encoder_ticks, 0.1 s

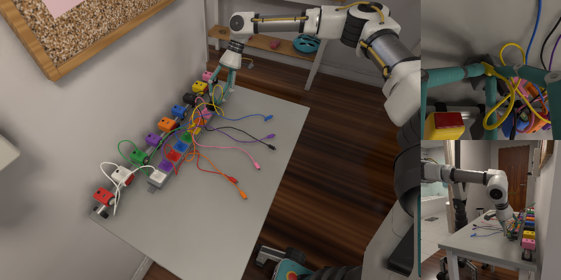R joints 97 69 -98 82 121 -72 -85, 609 -422 37, 10 51 -85, -4 86 51, 8, tips 0 -16 199, 7 5 197, -6 3 196. Torso joints 278. Base. Camera 277 201 681, 32 -53 -79, -88 -47 -4
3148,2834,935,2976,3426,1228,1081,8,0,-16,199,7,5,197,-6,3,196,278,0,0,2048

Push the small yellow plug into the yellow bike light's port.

3146,2762,936,2869,3452,1130,1097,0,0,-9,197,6,3,197,-7,3,197,278,0,0,2048
